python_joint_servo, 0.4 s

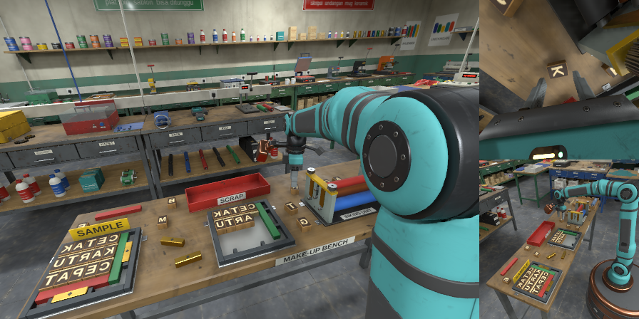R joints 25 6 102 0 72 -80, 639 -273 55, -1 1 -100, -82 57 1, 52. Camera 71 209 498, 82 -37 -43, -43 -90 -5
arm.servo_j([0.443, 0.098, 1.786, 0.004, 1.262, -1.403])
arm.gripper.move(0.052)

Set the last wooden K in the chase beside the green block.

arm.servo_j([0.442, 0.105, 1.808, 0.004, 1.233, -1.403])
